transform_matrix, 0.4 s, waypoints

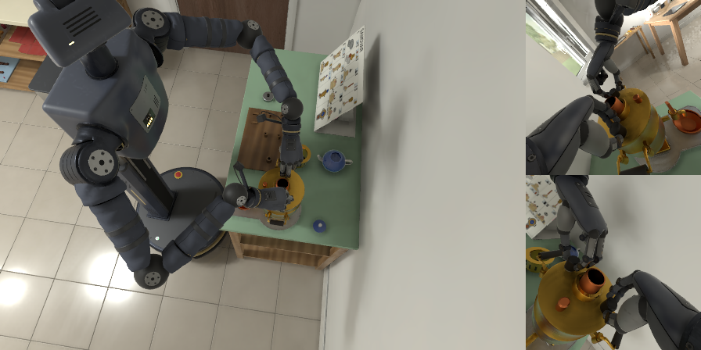R 538 -110 252, 19 8 -98, 92 35 20, 20, tips 16 29 124, 24 64 125, 6 65 125, -10 42 56, -22 42 51. L 538 14 252, 4 -20 -98, -18 96 -20, 20, tips 15 -30 124, 24 -66 125, 6 -65 125, -10 -42 56, -22 -42 51. Base. Camera 542 -484 1313, -7 40 -92, 98 19 1
right matrix: -0.356 0.916 0.186 0.538 0.934 0.348 0.077 -0.110 0.006 0.201 -0.980 0.252; gripper: 0.020; thumb: 0.016 0.029 0.124; index: 0.024 0.064 0.125; middle: 0.006 0.065 0.125; ring: -0.010 0.042 0.056; little: -0.022 0.042 0.051
left matrix: -0.983 -0.182 0.040 0.538 -0.186 0.963 -0.196 0.014 -0.003 -0.200 -0.980 0.252; gripper: 0.020; thumb: 0.015 -0.030 0.124; index: 0.024 -0.066 0.125; middle: 0.006 -0.065 0.125; ring: -0.010 -0.042 0.056; little: -0.022 -0.042 0.051
base: 0.000 0.000 0.000

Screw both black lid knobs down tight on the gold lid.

right matrix: 0.197 0.960 0.199 0.540 0.980 -0.192 -0.045 -0.109 -0.005 0.204 -0.979 0.252; gripper: 0.005; thumb: 0.017 0.044 0.120; index: 0.022 0.056 0.123; middle: 0.006 0.057 0.123; ring: -0.011 0.043 0.055
left matrix: -0.942 0.327 -0.069 0.539 0.335 0.921 -0.199 0.014 -0.001 -0.210 -0.978 0.252; gripper: 0.005; thumb: 0.015 -0.039 0.121; index: 0.023 -0.058 0.123; middle: 0.006 -0.060 0.123; ring: -0.011 -0.043 0.055; little: -0.021 -0.041 0.052
